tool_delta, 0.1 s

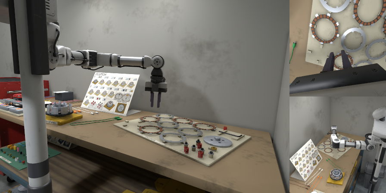R 63 182 951, -1 100 0, 97 1 -24, 23. Base. Camera 299, 1 14 99, 100 -4 0

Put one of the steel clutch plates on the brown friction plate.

R505524540499501506500 B500500500
